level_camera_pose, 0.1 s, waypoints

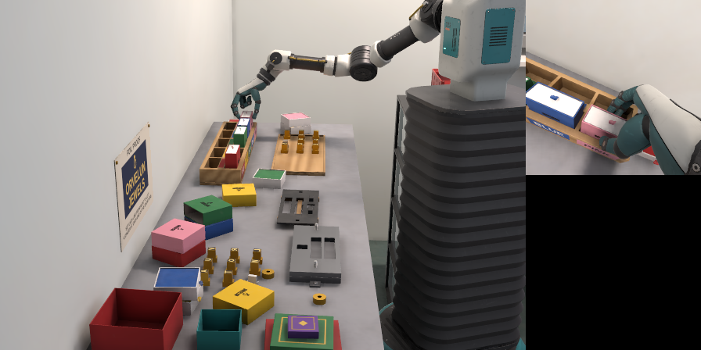R -60 646 2436, -3 94 -33, -100 0 8, 40, tips 16 19 124, 24 74 125, 7 74 125, -10 43 56, -22 42 51. Base. Camera 738, 0 34 94, 100 0 0
R485661859497594467400500508040t500500500i500500500m500500500r500500500l500500500 B500500500

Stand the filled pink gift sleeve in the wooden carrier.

R485661859497595468400499508045t500498500i500502500m500502500r500498505l500498505
